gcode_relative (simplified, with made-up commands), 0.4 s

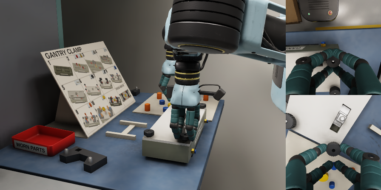R 434 -159 88, 0 0 -100, 87 50 0, 21, tips 19 -18 131, 19 19 131, -19 9 128, -19 -8 128. L 329 147 78, 0 0 -100, 5 100 0, 0, tips 19 5 130, 19 -7 131, -19 -6 131, -19 6 131. Base. Camera 200 834 370, 32 -91 -26, -94 -33 0

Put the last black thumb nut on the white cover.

T1 G91 G1 X0.6 Y0.4 Z-7.8 A0.0 B0.0 C0.0 S5.5
T1 M100 (thumb) 0.0 2.6 -1.2
T1 M100 (index) 0.0 -3.3 -1.8
T1 M100 (middle) 0.0 -3.2 -2.0
T1 M100 (ring) 0.0 3.2 -2.0
